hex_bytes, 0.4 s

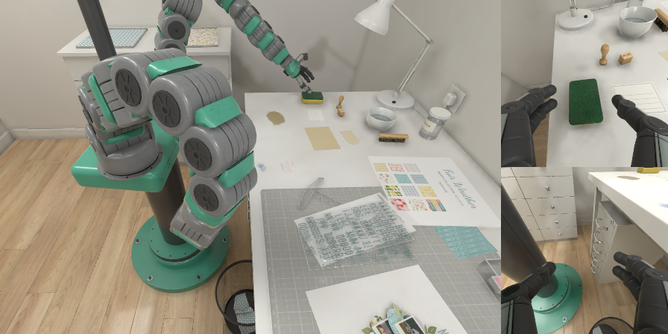R -111 694 614, 9 49 87, 100 -4 -8, 85, tips 0 -52 146, 12 50 146, -12 50 147. L 275 562 1146, 74 67 -1, -14 13 -98, 82, tips 0 50 146, 12 -49 147, -12 -49 147. Camera 1387, 1 69 73, 100 -1 0

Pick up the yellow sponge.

9818186FB87381C7AA5418008008008008008008008008007FE80980480F8037F859D800800800800800800800800800
